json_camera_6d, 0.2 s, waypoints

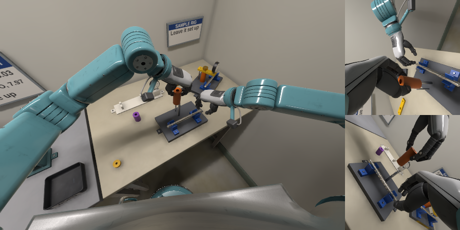R 134 -25 500, -3 43 90, -71 -64 28, 26, tips 15 26 125, 22 67 126, 4 66 126. L 19 -85 442, -8 28 96, -98 17 -13, 23, tips 14 -27 124, 21 -66 125, 4 -64 125. Base. Head -6 55. Camera 1309, 0 -58 -82
{"right": {"position": [0.134, -0.025, 0.500], "rotation": [-0.700, 0.638, -0.321, -0.714, -0.642, 0.281], "gripper": 0.026, "thumb": [0.015, 0.026, 0.125], "index": [0.022, 0.067, 0.126], "middle": [0.004, 0.066, 0.126]}, "left": {"position": [0.019, -0.085, 0.442], "rotation": [0.196, 0.946, -0.257, -0.977, 0.168, -0.128], "gripper": 0.023, "thumb": [0.014, -0.027, 0.124], "index": [0.021, -0.066, 0.125], "middle": [0.004, -0.064, 0.125]}, "base": [0.000, 0.000, 0.000], "head": [-0.105, 0.955]}

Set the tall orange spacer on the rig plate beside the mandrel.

{"right": {"position": [0.167, -0.035, 0.493], "rotation": [-0.579, 0.748, -0.324, -0.815, -0.521, 0.252], "gripper": 0.026, "thumb": [0.015, 0.027, 0.125], "index": [0.022, 0.067, 0.126], "middle": [0.004, 0.066, 0.126]}, "left": {"position": [0.031, -0.095, 0.455], "rotation": [0.209, 0.946, -0.248, -0.975, 0.181, -0.132], "gripper": 0.008, "thumb": [0.016, -0.045, 0.119], "index": [0.020, -0.053, 0.121], "middle": [0.004, -0.060, 0.123]}, "base": [0.000, -0.001, 0.000], "head": [-0.105, 0.955]}
